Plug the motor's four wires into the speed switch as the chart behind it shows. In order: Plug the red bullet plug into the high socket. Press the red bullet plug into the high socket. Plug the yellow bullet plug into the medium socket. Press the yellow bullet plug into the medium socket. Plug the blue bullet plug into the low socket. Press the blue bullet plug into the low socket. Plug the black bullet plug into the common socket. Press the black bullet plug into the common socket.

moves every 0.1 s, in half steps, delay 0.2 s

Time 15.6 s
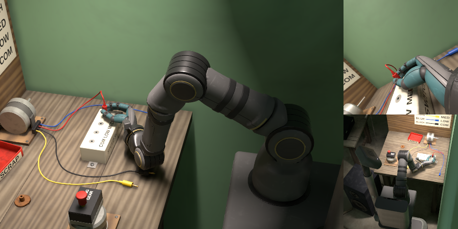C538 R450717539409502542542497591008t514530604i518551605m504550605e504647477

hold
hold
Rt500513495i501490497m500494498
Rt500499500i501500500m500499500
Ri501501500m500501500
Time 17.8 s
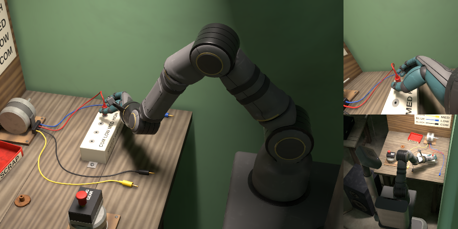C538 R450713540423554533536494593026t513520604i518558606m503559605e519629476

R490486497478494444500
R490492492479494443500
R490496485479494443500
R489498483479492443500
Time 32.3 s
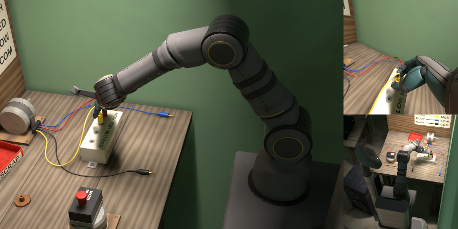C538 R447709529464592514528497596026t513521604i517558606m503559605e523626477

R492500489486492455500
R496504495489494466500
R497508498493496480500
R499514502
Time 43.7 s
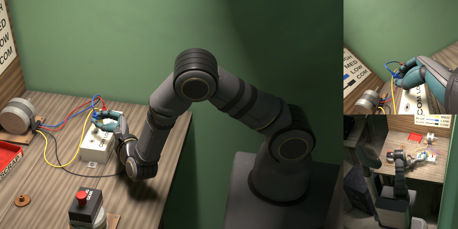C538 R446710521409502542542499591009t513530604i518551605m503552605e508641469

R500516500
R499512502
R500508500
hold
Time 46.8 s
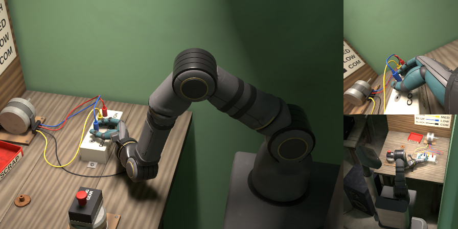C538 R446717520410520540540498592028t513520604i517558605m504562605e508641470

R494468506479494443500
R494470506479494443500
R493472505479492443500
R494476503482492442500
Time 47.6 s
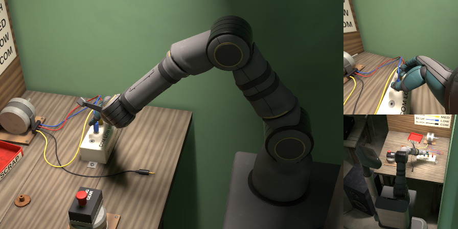C538 R445709521446582521531495595027t513520605i517559605m504559606e525625474

R489498483479492443500
R490500485479492447500
R491502488482494454500
R495504493487494465500
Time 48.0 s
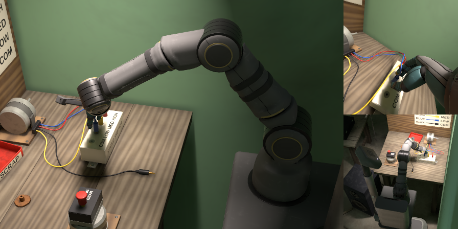C538 R444709518479597508525498597027t513520605i517559605m504559606e520628478

R497508498494496478500
R499512502497498489500
R501518503
R501520503i501499500
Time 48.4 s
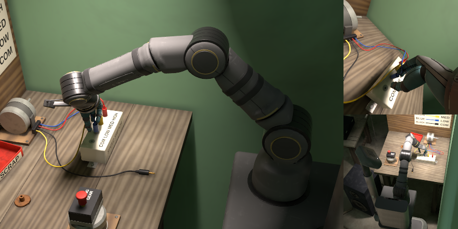C538 R444710516499600500522500598027t513520605i517559605m504559606e514634481

R501526503
R501528503
R499530502i500499500
Rm500505504
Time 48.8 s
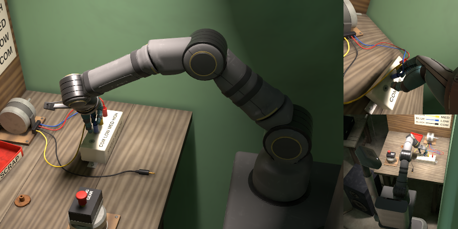C538 R444711517500600501522499597025t513520605i518559605m504555603e513636481

R498526499m500507505
Rm499508506
Ri499501500m499510506
Rm499511507
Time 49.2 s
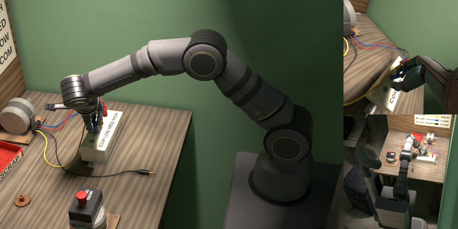C538 R444712518500600501522499597023t513520605i518558605m504553601e513636481

Rm500512507
Rm500514508
Rm500515508
R500528500m500516508
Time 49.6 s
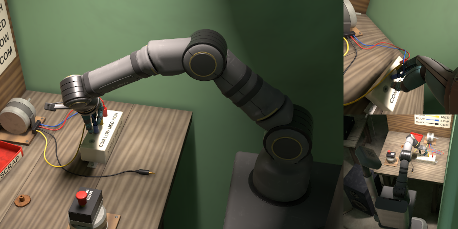C538 R444712517500600501522499597024t513520605i518558605m503554602e513636481

R499530502m500517508
R500526504i500499500m500516506
R500528504
Rm499517506
Rm499518506
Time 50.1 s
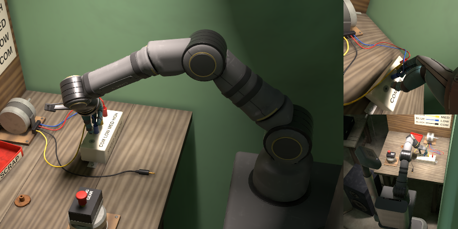C538 R444712517500600501522499598025t513520605i518559605m504555604e513636481

Rm499519506
Rm499520506
hold
Ri500499500m499521506
Rm499522506
R501526503
R500514504m499523506
R503500506
R514472508i500498500m499523505
R532450504m499517503
R563446485m500490497
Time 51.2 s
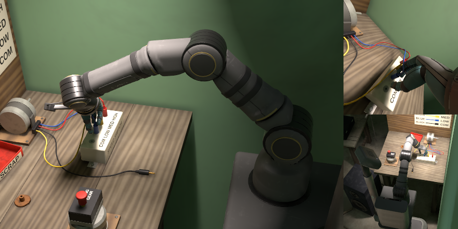C538 R444712517500600501522499598027t513520605i518559605m503560607e513636482

R589472463500498500500i500501500m501483496
R598504440499496497500m501485497
R590522424498496495500m501493498
R579530420498496495500m500497499
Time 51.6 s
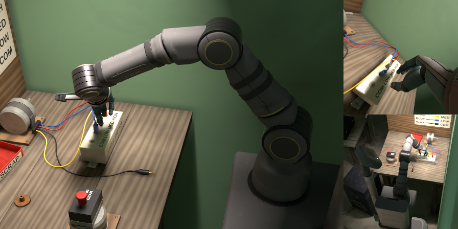C538 R454705515500600500522500598030t513520605i518558605m503566607e523627480

R570530424498496495500
R554524441499496497500
R535516462499496497500
R517508482
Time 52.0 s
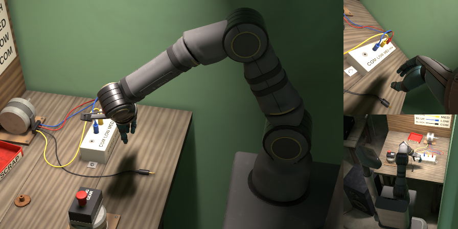C538 R469709501502600500519500598026t513520605i518559605m503559605e533621475

hold
hold
hold
hold
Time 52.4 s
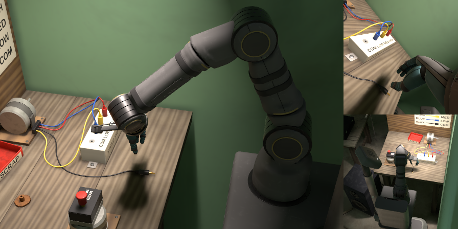C538 R474711496503600500517500599026t513520605i518559605m503559605e535619473

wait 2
R503512499t500504499i500498500m500499500
R505528496t500508498i500495499m500498499
R510556490t500503500i500498500m500499500
R514576487498498499500t500499500m500499500
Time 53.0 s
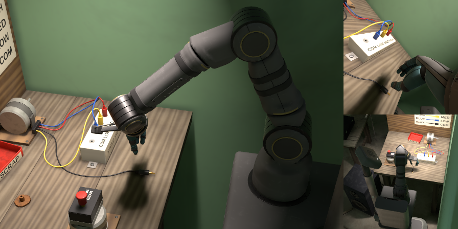C538 R474712496503600500517500599024t513522605i518558605m503558605e535619473

R516580488
R512570491
R507552495e472516493
R504536497
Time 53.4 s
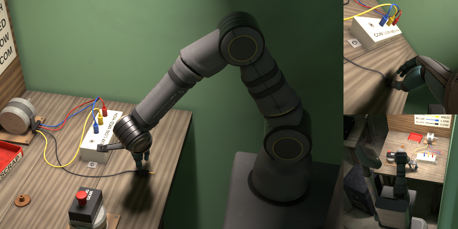C538 R477725494504600499516500599021t513523604i518556605m503557605e529622474

R503520499
hold
Ri500501500
Rt500504500i500496500m500496500
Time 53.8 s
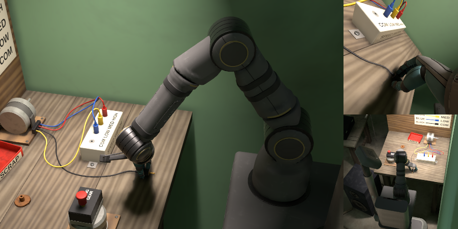C538 R477731493503600499516500599022t513522604i518556605m503557605e525625473

hold
Rt500504500m500495500
Rm500499500
Rt500505499i499495499m500499500
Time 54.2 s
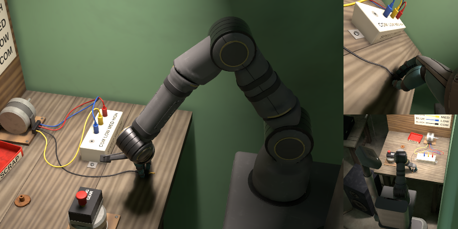C538 R477731493503600500516500599016t513525604i518555606m503553605e525625473

Rt501510497i499491498m500497499
Rt501513495i499489496m500495498
Rt501511496i500490497
Rm500495498
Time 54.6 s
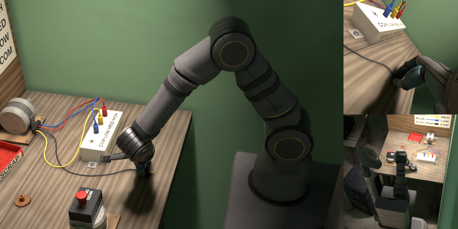C538 R477731493503600500516500599010t513530603i517553605m503552605e525625473

hold
hold
R498504499
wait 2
R498492499500498500500
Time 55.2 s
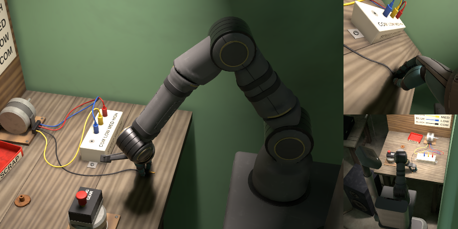C538 R478731493503600500516500599009t513530603i518552605m503551605e525625473

R493478501501500503500
R477452508504502514500
R462432515508504527500
R447420525512504541500
R440418530516506550500
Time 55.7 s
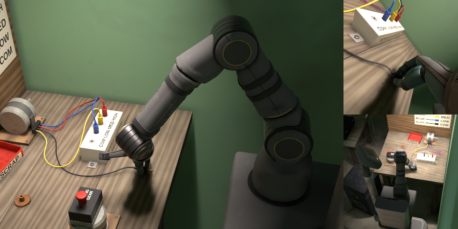C538 R476727494501600501516499599009t513530603i518551605m503551605e527623472

R438424537516506553500
R440436538518506554500
R445452541516508553500
R448464540516508553500
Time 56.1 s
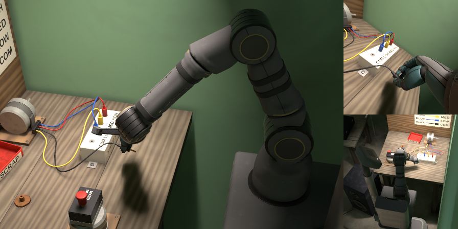C538 R465713499473596510520496598009t513530603i518551605m503551605e535619471

R453478540518508554500
R455490535518506554500
R462502527518506554500
R466508520518508554500
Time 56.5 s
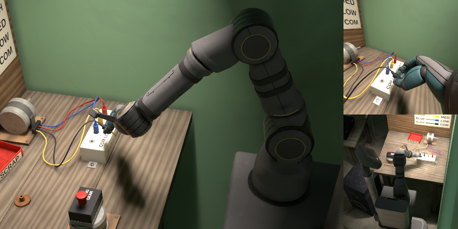C538 R454705507444580522527493596009t513530603i518551605m503551605e535620471

R470510513517508555500
R475512509517506555500
R482514504515506554500
R490516501515506554500
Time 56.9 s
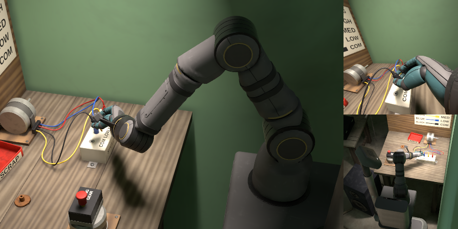C538 R447705511422554533534492594009t513530603i518551605m503551605e526624470

R496516500515506552500
R500514500514506545500
R503510499511504534500
R504508500508504523500
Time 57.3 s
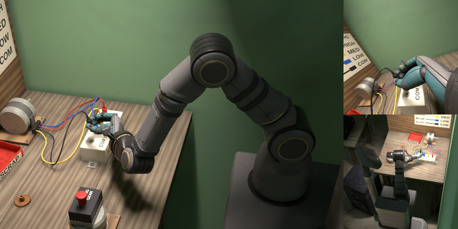C538 R444706512411521539539495592009t513530603i518551605m503551605e515633468

R502504501504502514500
hold
hold
hold
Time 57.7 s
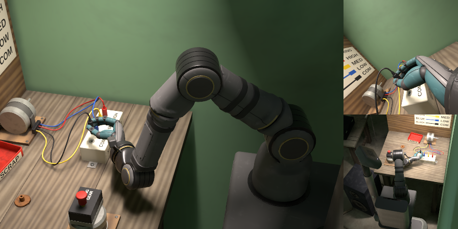C538 R444707511409503542542497591009t513530603i518551605m503551605e509639467

Rt500511496
hold
hold
R500508500
R500516500502500501500
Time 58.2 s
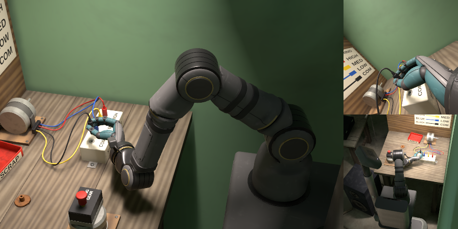C538 R444707511409503542542497591009t513530603i518551605m503551605e509639467

R500526500
R498528499
R499526497
R501520498
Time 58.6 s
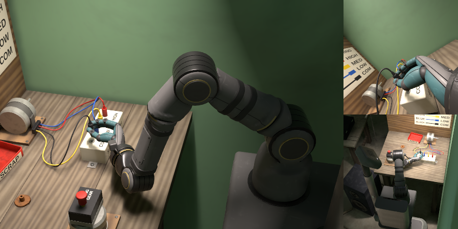C538 R444710511409502542542496591009t513530603i518551605m503551605e507641467

R500516500
R499514502
hold
hold
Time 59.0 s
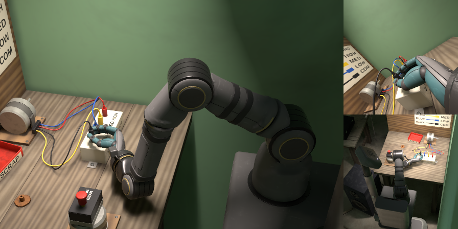C538 R444714511409502542542496591009t513530603i518551605m503551605e505645467

hold
R502508501t501518493i499487495m501493497
R502512501t502524489i499483493m501491496
R500516500
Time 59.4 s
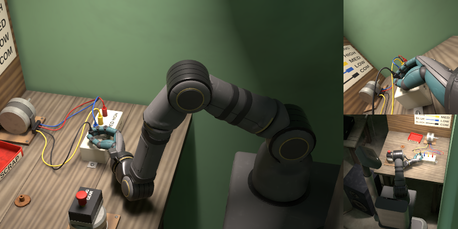C538 R444715511409502542542496591009t513530603i518551605m503551605e504646466

R499516502t501524489i498482493m500490496
R499512502500500500500
hold
hold
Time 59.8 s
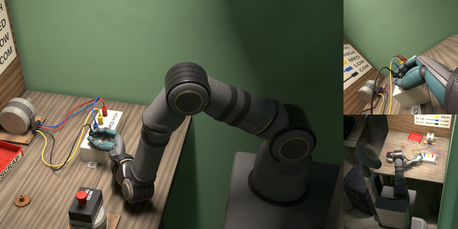C538 R444717511409502542542496591008t514530603i520550605m504551605e503647466

hold
Rt500513495i498491497m500495498
Rt500500499i500499500m500499500
Rt500499500i500501500m500501500
Rt499499500i500501500m500502500
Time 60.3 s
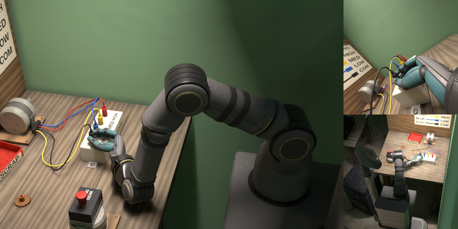C538 R444717511409501542542496591008t515530604i520551605m504550605e503648466

Rt499499500i500502499m500502499
Rt499498500m500502500
Ri500502500
Rt500499500i500501500m500501500
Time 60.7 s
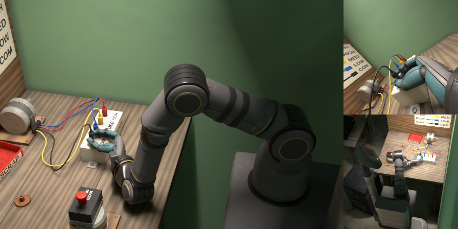C538 R444718511409502542542496591013t515527604i520553606m504553605e503648466

R500500500499500497500t499495500i500505500m500506500
R500498500498498492500i499504500
R499494502494498483500t499495500i498503500m500504500
R500488504489496471500t499497501
R500484504484496459500
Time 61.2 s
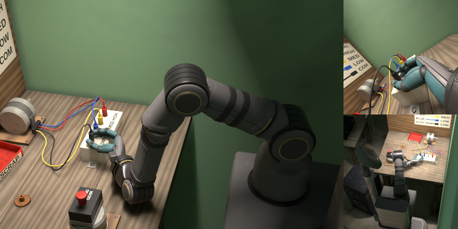C538 R444718511409504542542496591022t514523604i520557605m504558605e503647466

R497478505482496451500
R497472505482496446500
R496468507481496444500
R494468506479494443500
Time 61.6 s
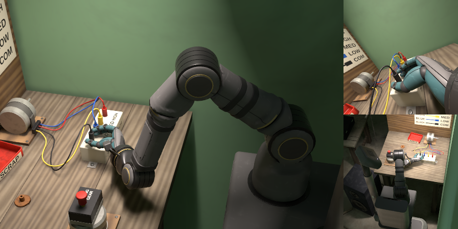C538 R444716511412528539539495592026t513520605i518558605m504559605e510637469

R492470507478494444500
R493476505478494444500
R494482503481494444500
R492486498481494444500
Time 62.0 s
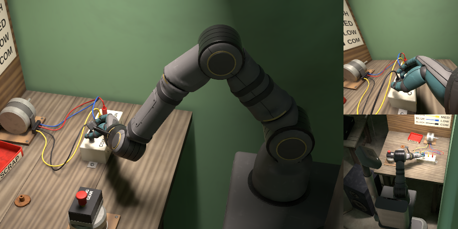C538 R443712512427561531534494594026t513520605i518558605m504559605e521627472

R490490494479494443500
R489494487479494443500
R488498484479494443500
R489500483480492445500
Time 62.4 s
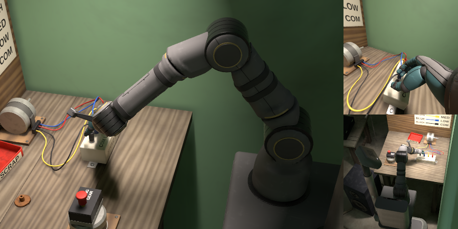C538 R443709511453586520529494595026t513520605i518558605m504559605e523626475

R492500486479494447500
R494500490483494456500
R496502495488496468500
R497508498493498480500
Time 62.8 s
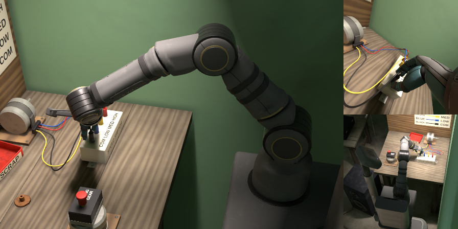C538 R442710508485599506524498597026t513520605i518558605m504559605e517632478

R499514502
R501520503
R501522503
R501528503m499499501
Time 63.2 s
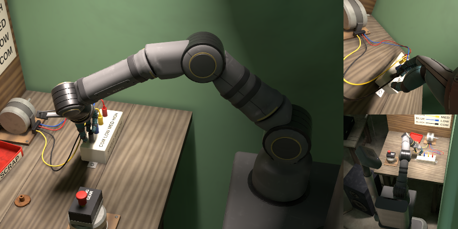C538 R442710507501600500523500597027t513520605i518558605m504559605e512637480

R501532503i499502501
R502532501
Rm500501501
Ri500503502m500502502
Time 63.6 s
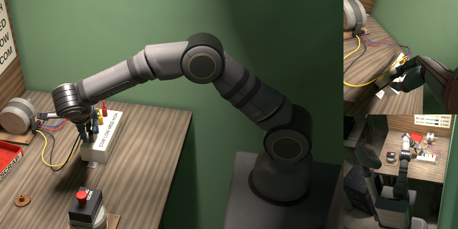C538 R442712508500600501523499597025t513520605i518557605m503557605e511637480

Rm500503502
Ri500504502m501503502
hold
Rm501504502
hold
R500520500t500496500i500510501m500509501
R502510501t500490500i499517500m500516501
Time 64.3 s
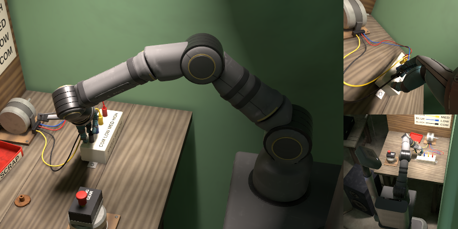C538 R442712508500600502522498597025t513520605i518557605m504557605e511638480

R507488504t500485500i499525499m500523500
R516460509t500483500i499528497m500529499
R538438505t500482499i500516498
R573446497t500484498m500511499
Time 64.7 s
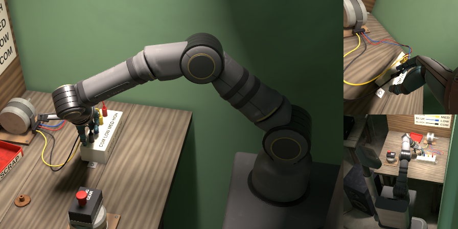C538 R442711508501600500522499597056t513508605i517578605m504575606e512637480

R598458497i501503500m500503500
R607460509i501501500m500500501
R601456520
R592456524
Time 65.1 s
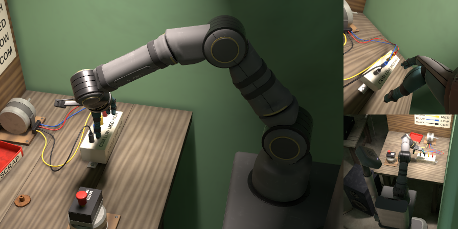C538 R455702508500600500522500597081t513491603i518590604m504591605e523627479

R573464520t500499500
R551476515i500499500
R529486509
hold
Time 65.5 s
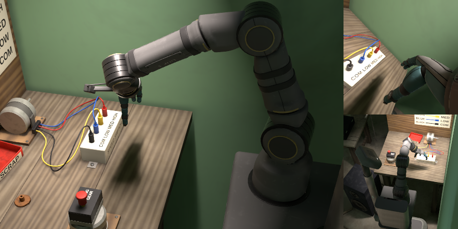C538 R471694511500600500522500597081t513489603i518590604m504590605e539618476

R503498504
hold
hold
hold
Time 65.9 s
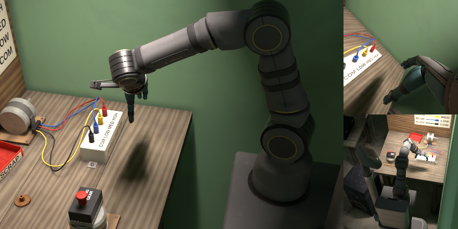C538 R474693512500600500523500597081t513489603i518589604m504590605e542617475

hold
hold
hold
hold
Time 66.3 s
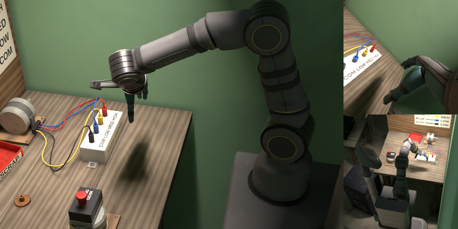C538 R474693512501600500523500597081t513489603i518589604m504590605e542617475

hold
hold
hold
hold
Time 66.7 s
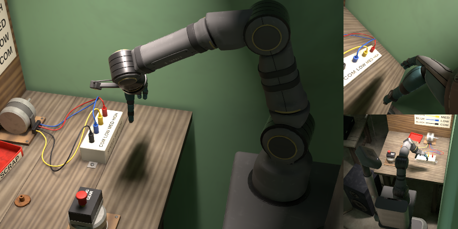C538 R474693512501600500523500597081t513489603i518589604m504590605e542617475

done
